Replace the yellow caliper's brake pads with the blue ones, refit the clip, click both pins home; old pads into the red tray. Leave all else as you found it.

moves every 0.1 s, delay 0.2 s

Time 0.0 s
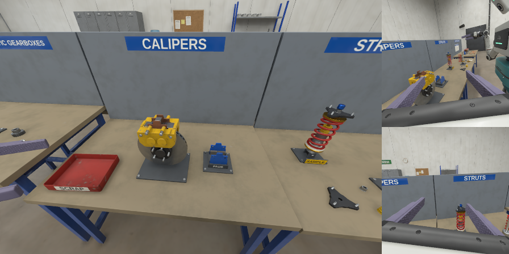C535 R624527309523507597595519476128e615596229 L414562297591511540540500408128e377593210

hold
B497500504
B489500515
B479499529
R499499498 L499499497 B469499542
R499499499 B460498554
B454498563
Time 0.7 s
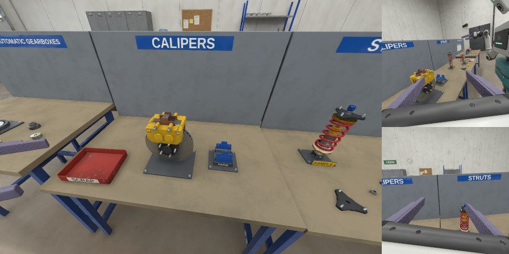C535 R624527309523507597595518476128e615596229 L414562297591511540540500408128e377593210

R499499499 L500500498 B450497568
L500500499 B449497570
B449496570
B452497567
B457497560
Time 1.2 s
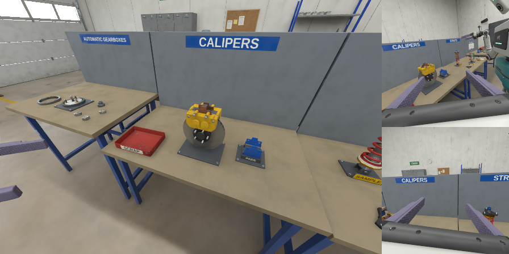C535 R624527310523507597595518476128e615596229 L414562297591511540540500409128e378593210

B463498550
R501501501 B472499539
B482499526
R501501501 B492500512
L502501503 B502500507
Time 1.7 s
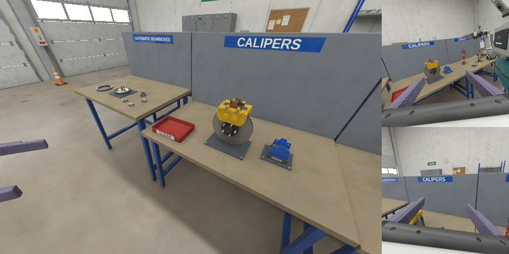C535 R624527310523507597595518476128e615596230 L414562297591511540541500409128e378593210

R501501501 B513500513
B522501525
L499500501 B530501537
R498500502 L498500500 B538502548
B545502556
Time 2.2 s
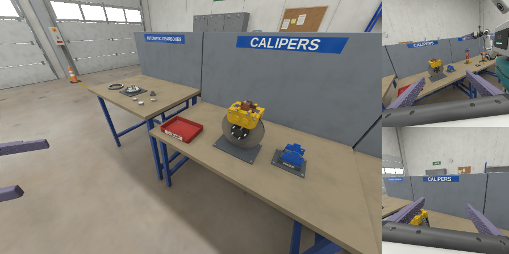C535 R624527309522507597595519477128e615596229 L414562297591511540540500409128e377593210

B551503563
B556504569
R499499501 L499501500 B559504573
B560504575
B560504575
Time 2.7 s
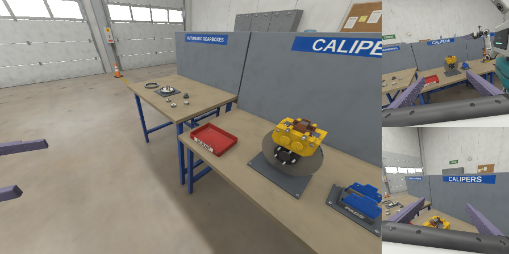C535 R624527310523507597595519477128e615596229 L413562297591511540541500409128e377593210

B559504573
B557504570
B552504565
B546503558
L500499499 B539502549
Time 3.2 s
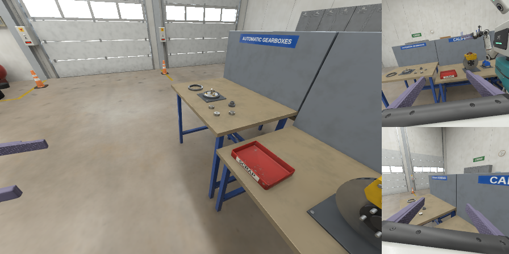C535 R624527310523507597595518476128e615595229 L413562297591511540541500409128e377593209

R500500498 B532501539
R501500498 B523500528
L501500499 B514500517
R501500497 L502499499
B500500496
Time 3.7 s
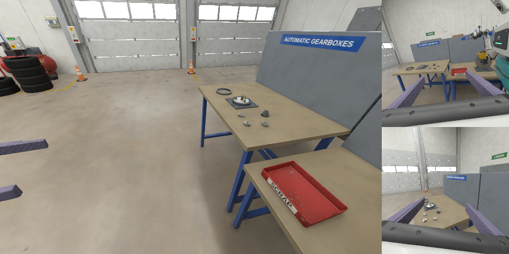C535 R624527310523507597595518476128e615596229 L414562297591511540540500408128e377593210

B500500488
B501500481
R500500501 B502500474
R501499499 L500500501 B503500466
B503500459
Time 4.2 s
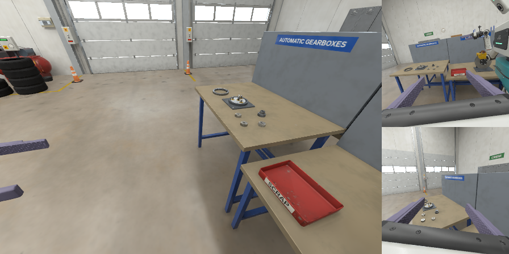C535 R624527309523507597595518476128e615596229 L414562297591511540540500408128e377593210

B504500453
B504500448
R501500499 B504500442
L501500500 B504499436
B505499432
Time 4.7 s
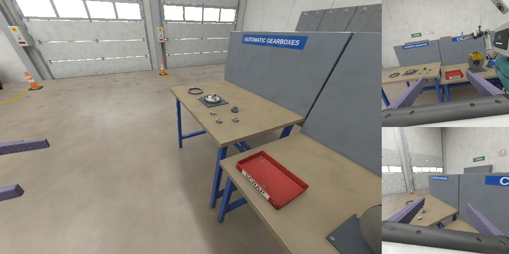C535 R625527309523507597595518477128e615596229 L414562297591511540540500408128e377593210

B505500429
B505500425
B505500422
L500500500500500500500 B506500420
B506499419
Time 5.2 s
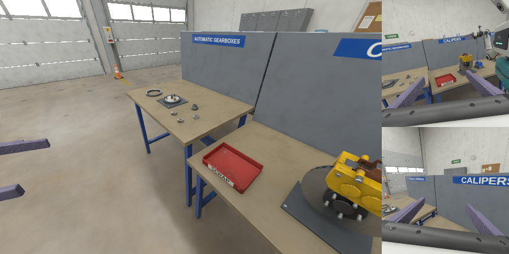C535 R625527309522507597595519477128e615596229 L414562297591511540540500408128e377593210

R500500500 B506499419
B505500420
B505500420
L500500500 B505499422
B506499424
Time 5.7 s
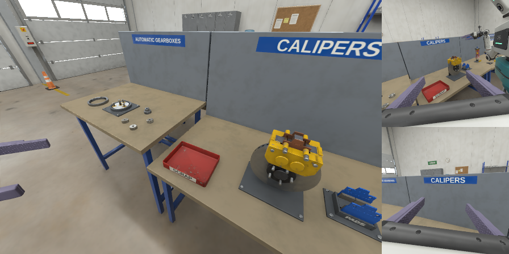C535 R625527309522507597595519477128e615596229 L414562297591511540540500408128e377593211

B505500427
B505500431
R499500500 L499500499 B504500435
B504500440
B504500445
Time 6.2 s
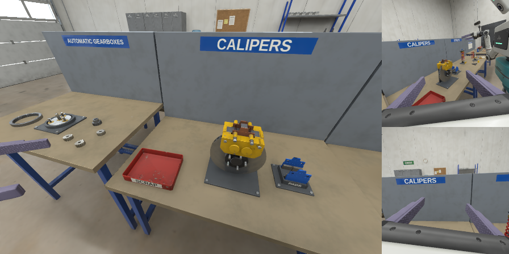C535 R625527309522507597595518477128e615596229 L414562297591511540540500408128e377593211

B504500451
L499500500 B503500458
B502500464
R499499500 B502500471
B502500479
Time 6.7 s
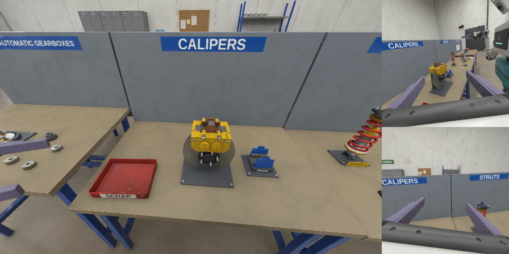C535 R625527309522507597595519477128e614596229 L414562297591511540540500408128e377593210

R499500501 L499500500 B501500486
R499500501 L499500499 B500500493
hold
R500500500
hold
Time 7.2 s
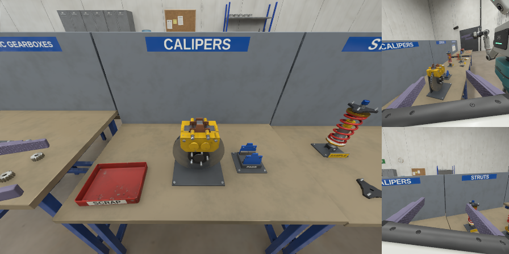C535 R624527309523507597595519477128e615596229 L414562297591511540540500408128e377593210

hold
R498501504499500500460
R494502509498499500460
R490504516496498500460
R485506524495498499460
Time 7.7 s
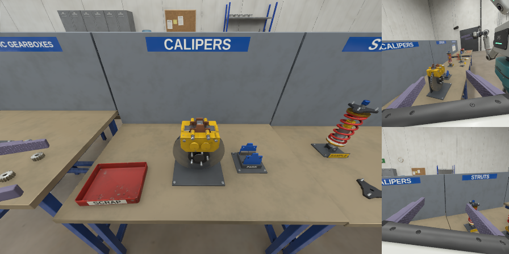C535 R623527311522509597596518477122e616595229 L414562297591511540540500408128e377593210

R478508532493498499460
R472510537492497499460
R467512537491496499460
R464512535491496499460
R468510527494497500500
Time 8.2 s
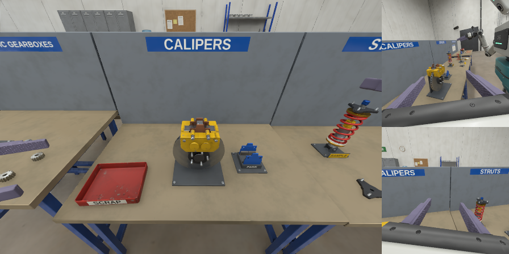C535 R610533329518522596597513479088e625580232 L414562297591511540540500408128e377593210

R473508519495497500500
R476508516496497500467e511460502
R477509515496498500500e505472510
R474510515495498500500e492500532
R471510516495498500500e483513544
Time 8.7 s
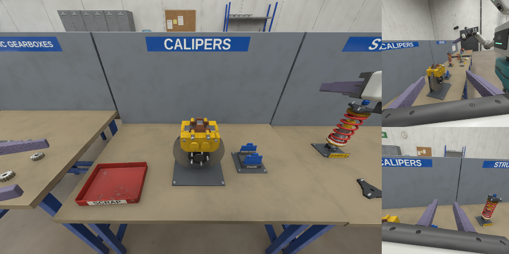C535 R596538341515532594598510481047e632559237 L414562297591511540540500408128e377593210

R467512516495497500500e481509541
R460514515494497499500e476507544
R454517514493497499500
R451520512492497499500
R451521509492497499500e473497535
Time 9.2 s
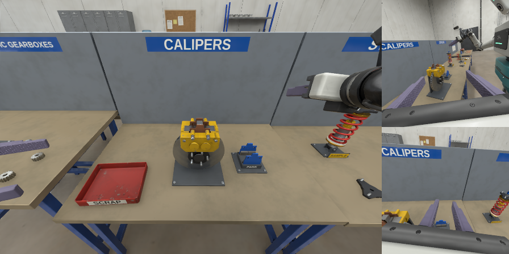C535 R575545349511542590599508485040e619565262 L414562297591511540540500408128e377593210

R451522506492497500500e479486528
R452523503491496500500e482480524
R452524499491496499500e482479522
R453525496491496499500e479478521
R453527493490496500500e477481520
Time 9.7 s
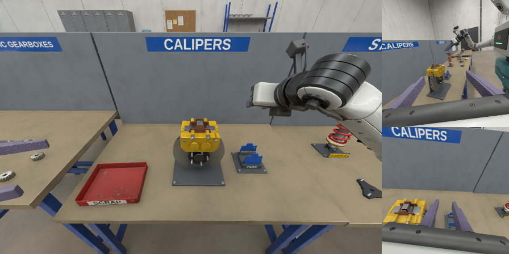C535 R548558352507556582599504489040e606558279 L414562297591511540540500408128e377593210

R454527491489496500500e475482519
R456526489489495499500e474488517
R460524488490496499500e473498515
R467521488491497500500e476498512
R475517490493497500500e486492507
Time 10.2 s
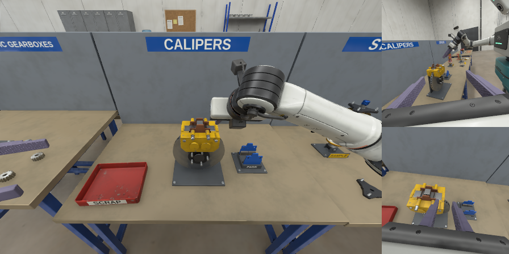C535 R523572348503571570600500496040e591550289 L414562297591511540540500408128e377593210

R484510494496498500500
R491505496497498500500
R496503498
hold
R500500500
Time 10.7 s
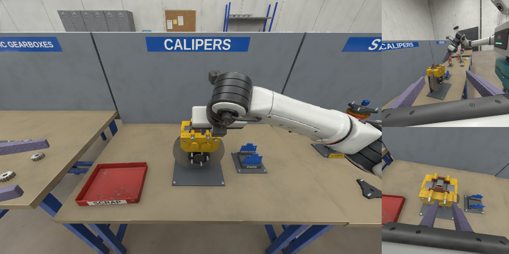C535 R515578344501577564600500499040e586548292 L414562297591511540540500408128e377593210

hold
R500501501
R500504502
R501510503500501500500
R501517506
R500522508
R500522509
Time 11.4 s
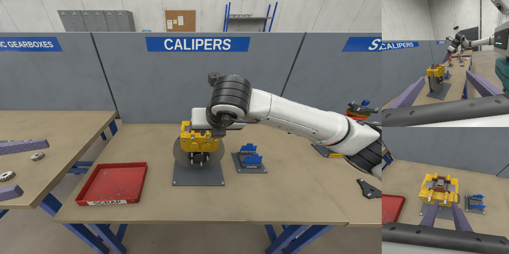C535 R515581346501577564600500499040e586551291 L414562297591511540540500408128e377593210

R500519509
R500514506
R500509504
hold
hold
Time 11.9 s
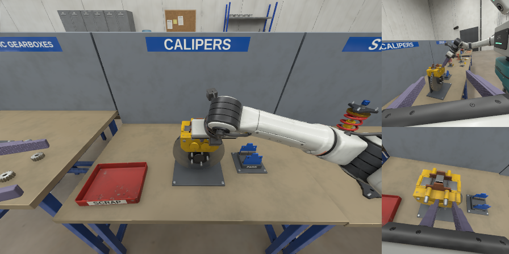C535 R515591350501577564600500499040e587555291 L414562297591511540540500408128e377593210

hold
hold
R500500500500501500460
hold
R500500500500500500500
hold
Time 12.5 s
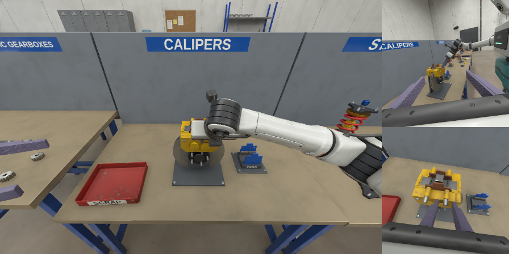C535 R515592350501577564600500498040e586555291 L414562297591511540540500408128e377593210

hold
hold
hold
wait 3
R500500495
R500500489
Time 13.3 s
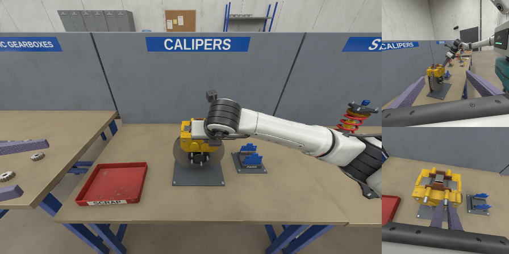C535 R515592350501577564600500498013e586555291 L414562297591511540540500408128e377593210

R500500480
R500499472
R499499469
R499499469
R499499469e501492501
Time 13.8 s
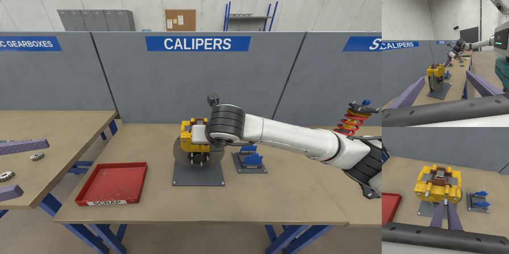C535 R515592342501576565600500498013e588556290 L414562297591511540540500408128e377593210

R499499470e504486501
R499501471501500500500e502485501
R499503473502500500500e502487501
R500503482503500500500e500490501
R500503493503500500500e499492501
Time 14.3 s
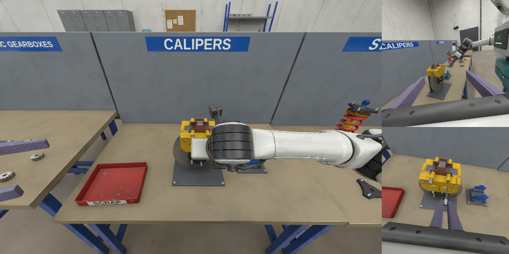C535 R515593330501575567600500498013e589551291 L414563297591511540540500408128e377593210

R499502497
hold
hold
hold
R500500501500500500527
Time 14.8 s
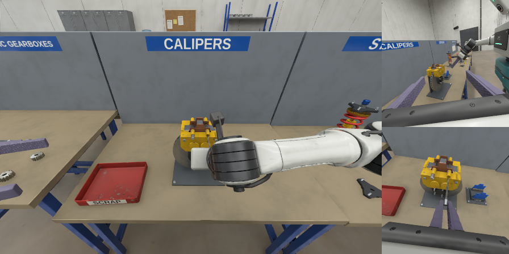C535 R515592327501573569600500498013e588548291 L414562297591511540540500408128e377593210

R500500500
hold
hold
hold
hold
hold
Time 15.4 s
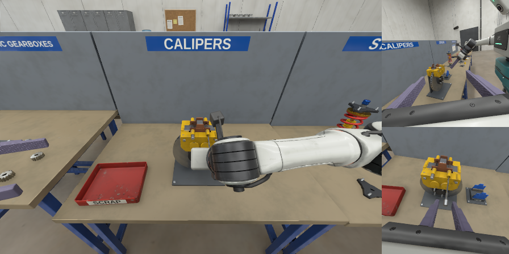C535 R515592327501573569600500498040e588548291 L414562297591511540540500408128e377593210

hold
R500496501
R500490502499500500500
R500481504497500500500
R499474506496500500500
R493476512497500500500
R486482518498500500500
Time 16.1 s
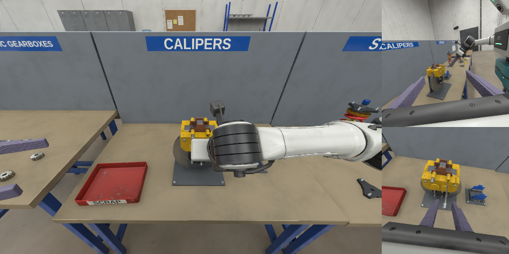C535 R515585329501575566600500498040e588544291 L414562297591511540540500408128e377593210

R477490526
R472497532
R475506531
R481514526
R490520519
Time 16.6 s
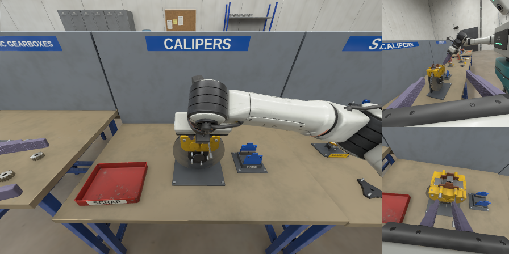C535 R503581343502577564600500498040e576541295 L414562297591511540540500408128e377593210

R496522512
R499519507
R500513505
R500507502
hold
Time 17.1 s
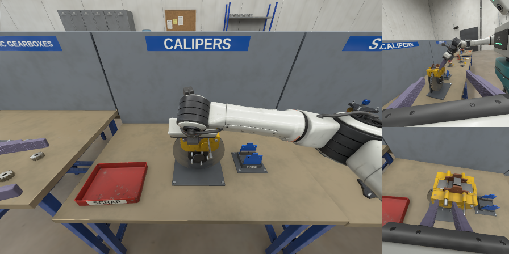C535 R500590350501576564600500498040e573546296 L414562297591511540540500408128e377593210

R500500500
hold
R501500500500500500461
hold
hold
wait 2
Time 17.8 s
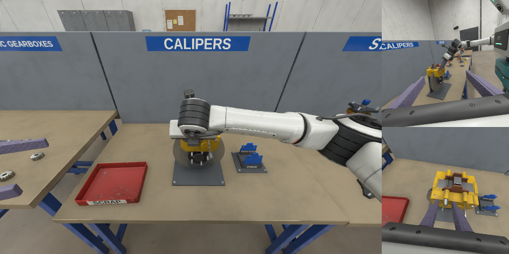C535 R500591350501576565600500498040e574547296 L414562297591511540540500408128e377593210

hold
hold
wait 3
R500500495
R500500489
R500499481
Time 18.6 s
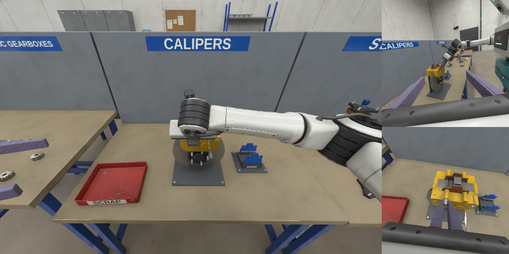C535 R500591350501576565600500498013e574547295 L414562297591511540540500408128e377593210

R500499473
R500499471499500499500
R500499471e500497500
R499499471e499496500 Le501499499
R499500471499500500500
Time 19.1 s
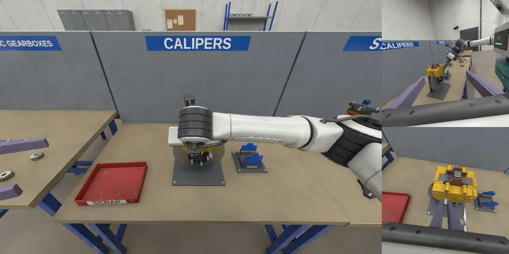C535 R501592340501576565600500498013e575547295 L414563297591511540540500408128e378593210

R500502472500500500500
R500503475501499500500e498494501
R500504483503500500500e497491501
R499503492503500500500e497493501
hold
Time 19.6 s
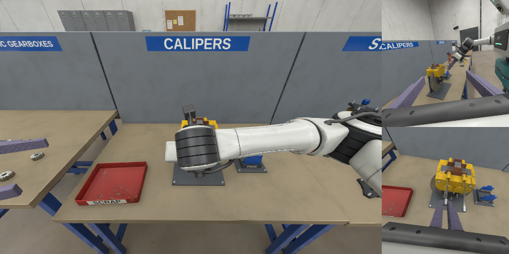C535 R500591328501574568600500499013e574544296 L414561297591511540540500408128e377593211

R500501499
hold
hold
R500500500500500500532
hold
hold
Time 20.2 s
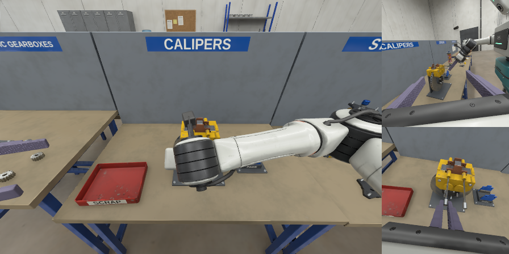C535 R500593328501573569600500499013e573544296 L414562297591511540540500408128e377593210

hold
hold
hold
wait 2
R500496501499500500500
R500490503
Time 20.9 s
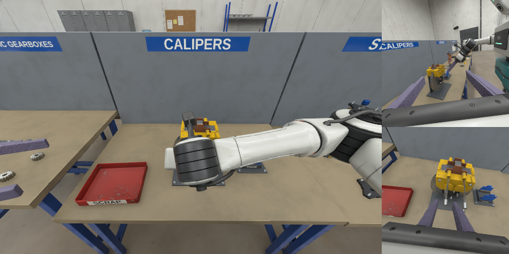C535 R500593328501573569600500499045e573544296 L414562297591511540540500408128e377593210

R501481506497500500500
R501474510496500500500
R503473520496500500500
R507477531497500500500
R510482540497500500500
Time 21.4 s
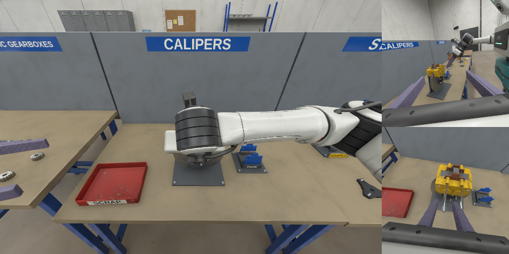C535 R501582333501577564600500499045e575538295 L414562297591511540540500408128e377593210

R511487546498500500500
R511492548498500500500
R510497546
R507505538500500500500
R504514530500500500500
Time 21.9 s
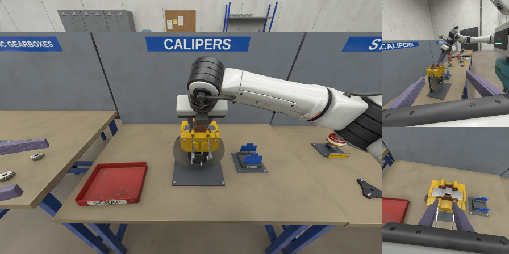C535 R507576358501580560600500498045e576536294 L414562297591511540540500408128e377593210

R502519522
R500519516
R500515511
R500510508
R500506504
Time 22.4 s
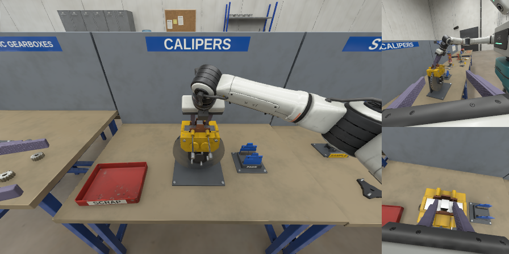C535 R508584369501580560600500498045e574541295 L414562297591511540540500408128e377593210

hold
hold
hold
R500499500500500500460
R500498500500500500460
R500499499500500500460
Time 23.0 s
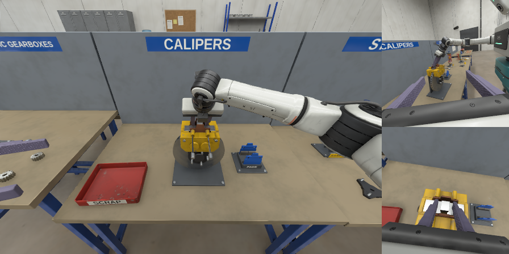C535 R508586370501580560600500499045e574541296 L414562297591511540540500408128e377593210

hold
R500500500500500500470
hold
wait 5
R500495500 L501500504500499500472
R500488500 L502501510499498501500
